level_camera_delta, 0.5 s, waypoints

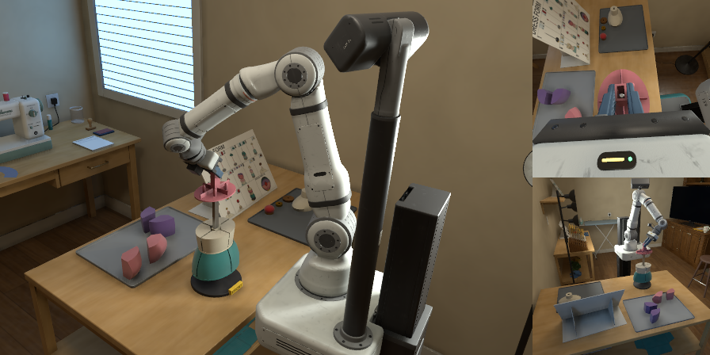R -130 578 1272, 39 71 59, 83 0 -56, 16. Base. Camera 977, 2 42 91, 100 -4 0

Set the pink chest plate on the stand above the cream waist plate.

R500589500500500500493 B500500500
